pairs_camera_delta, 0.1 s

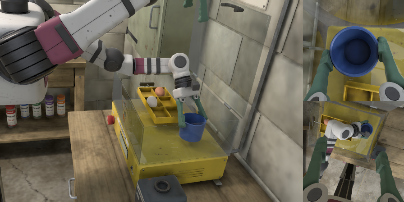R 132 -272 880, 5 76 65, 29 61 -74, 100. L 147 69 1039, 24 97 -3, -81 19 -55, 90. Camera 737, 12 -88 -46

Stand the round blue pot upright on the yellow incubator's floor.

R: position x=+0 y=+0 z=+0 | L: position x=-1 y=+12 z=+6 grip=-9
